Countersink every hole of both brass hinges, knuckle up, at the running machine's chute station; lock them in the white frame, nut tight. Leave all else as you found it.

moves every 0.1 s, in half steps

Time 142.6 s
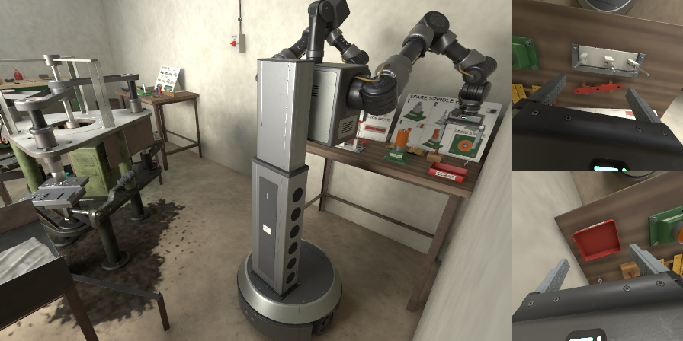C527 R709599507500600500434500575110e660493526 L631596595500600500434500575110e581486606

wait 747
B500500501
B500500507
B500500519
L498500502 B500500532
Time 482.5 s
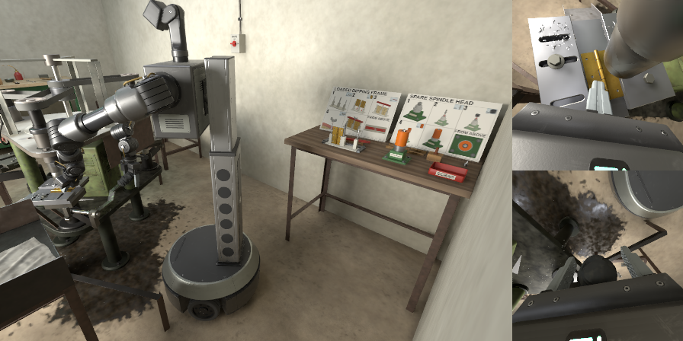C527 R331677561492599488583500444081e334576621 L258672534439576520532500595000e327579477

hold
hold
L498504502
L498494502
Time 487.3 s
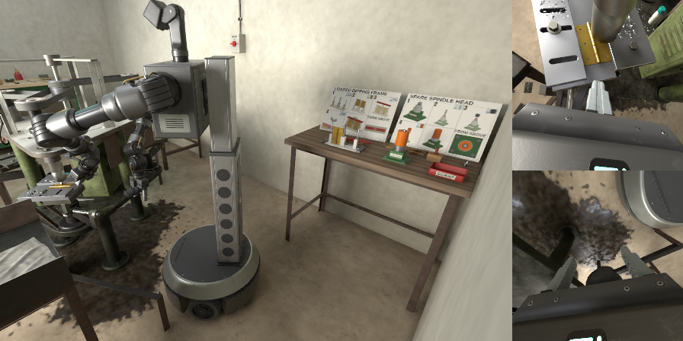C527 R333707571492599488583500445081e344594624 L278662535439576521532500595000e324572467

R502526502
R502528502
R502528502
R502526502
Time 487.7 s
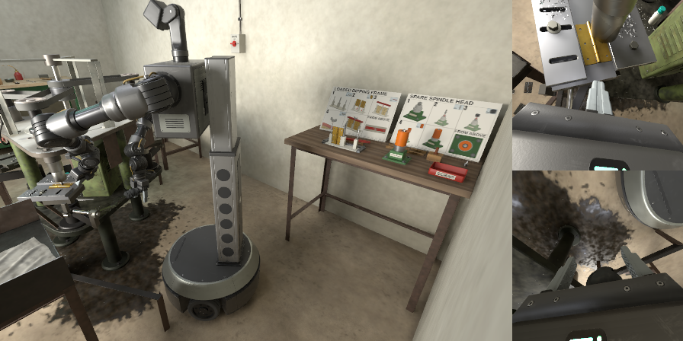C527 R333709571492599487583500445081e345595623 L278662535439576521532500595000e324572467

hold
hold
hold
hold
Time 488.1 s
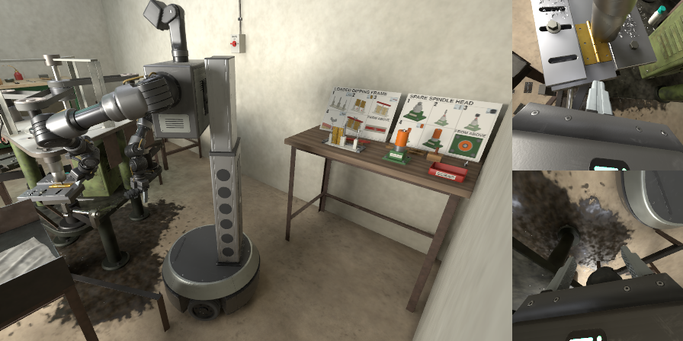C527 R333709571492599487583500445081e345596623 L278662535439576521532500595000e324572467

hold
hold
hold
hold
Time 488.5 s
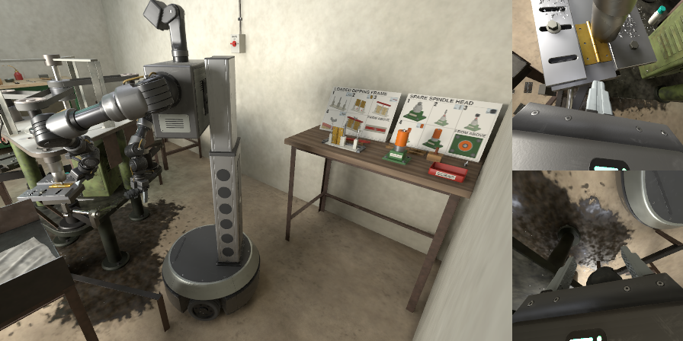C527 R333709571492599487583500445081e345596623 L278662535439576521532500595000e324572467

R500508500e495500486
R500498500
R500486498
R500470496
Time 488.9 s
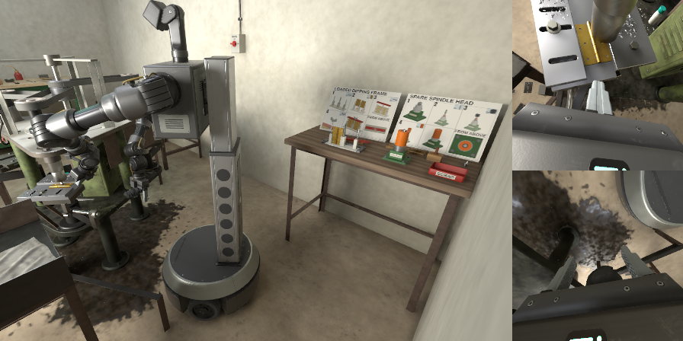C527 R333707571492599487583500445081e344594624 L278662535439576521532500595000e324572466

R499452492
R499436488
R496430482e476456498
R496432478e475456490 L498504500
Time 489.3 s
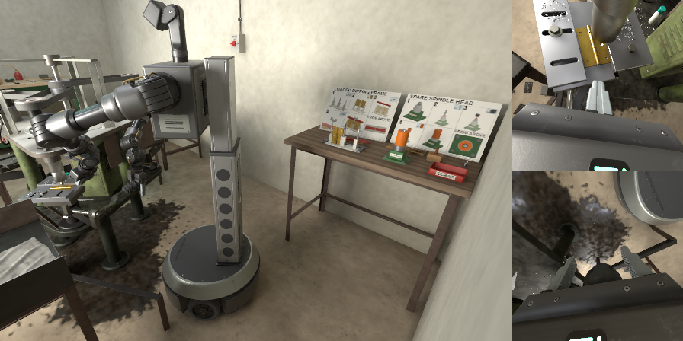C527 R332694568492599488583500444081e340586626 L278662535439576520532500595000e324572466

R496438476e477460486 L494520501
R496444476 L488534501
R496456478 L474532501
R496468482 L458516500
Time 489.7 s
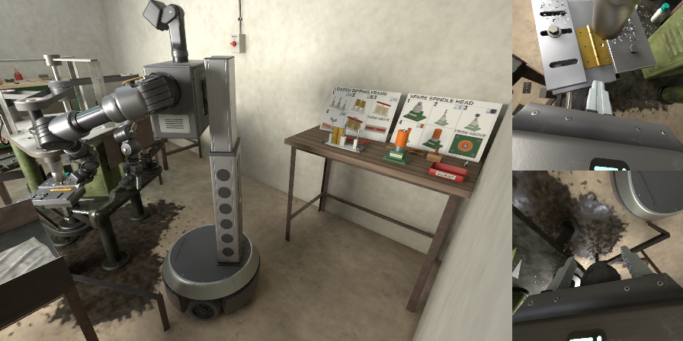C527 R331681563492599488583500444081e336578624 L276667535439576521532500595000e325575469

R496478484 L441508498
R497484488 L434508498
R497490490 L447512497
L470516497
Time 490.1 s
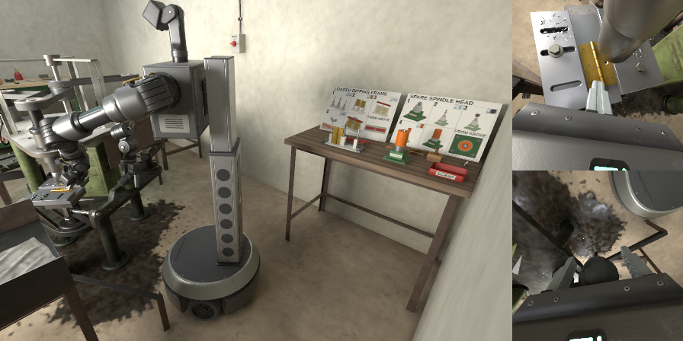C527 R331678561492599488583500444081e335576622 L264669535439577520532500595000e326576473

L488518499
L494518501
L498514500
L498506500
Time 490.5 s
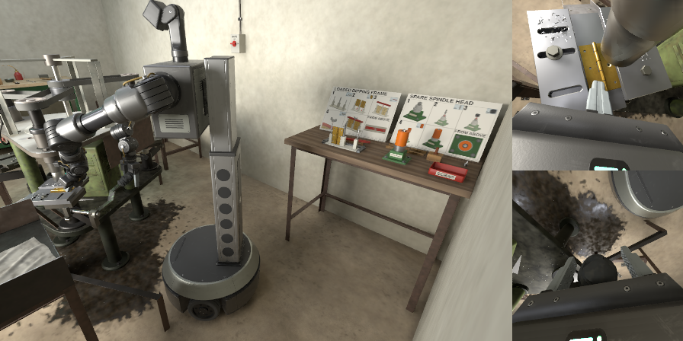C527 R331677561492599488583500444081e335576622 L262672534439576520532500595000e327578475

L490506497
L477506494
L467506493
L465506491
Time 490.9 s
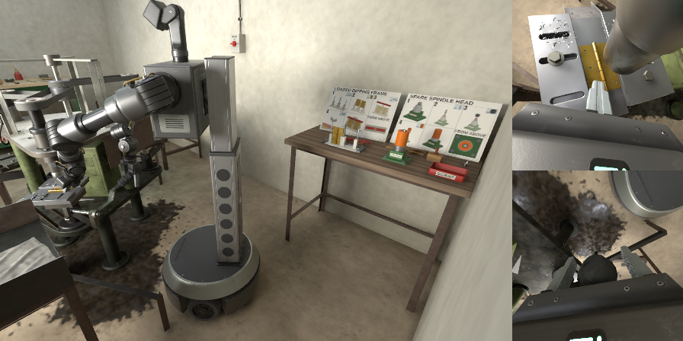C527 R331677561492599488583500444081e335576622 L259672534439576521532500595000e327579477

L465506491
L469506491
L481506494
hold
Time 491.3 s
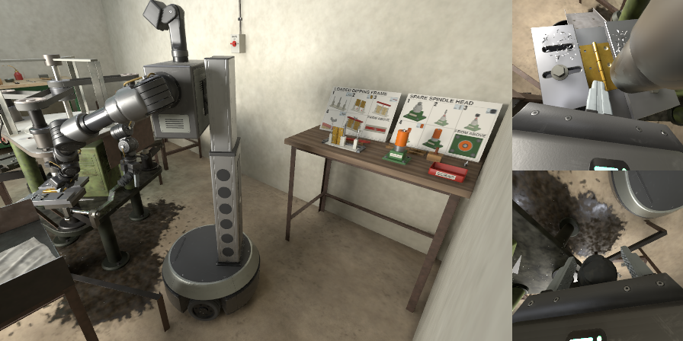C527 R331677561492599488583500444081e335576622 L253672533439576521532500595000e327580480

hold
hold
hold
hold
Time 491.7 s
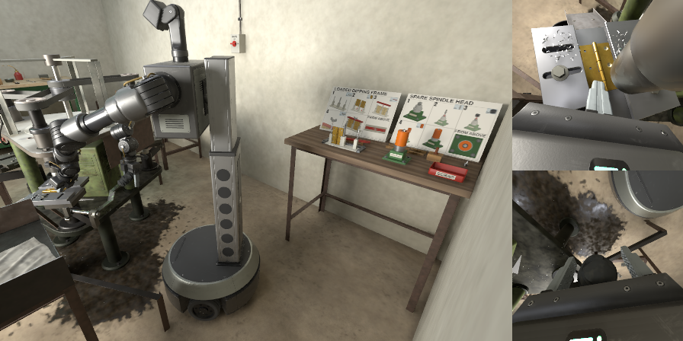C527 R331677561492599488583500444081e335576622 L253672533439576521532500595000e327580480

hold
hold
hold
hold
